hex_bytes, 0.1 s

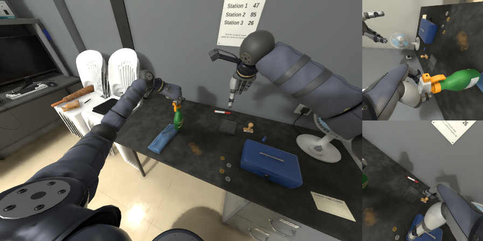R 210 257 435, 0 100 0, 41 0 91, 96, tips 15 -12 123, 21 106 124, 4 106 125, -13 107 122, -28 104 102. L -18 384 615, 28 76 58, -90 0 44, 18, tips 17 -29 124, 23 -62 125, 6 -61 125, -10 -41 57, -21 -40 53. Camera 636, 0 66 75, 100 0 0

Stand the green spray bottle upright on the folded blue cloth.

7FF8008008008008000008008008008008008008008008008008008008008008008B586D7598157FD81AF71800800800800800800800800800800800800800800800
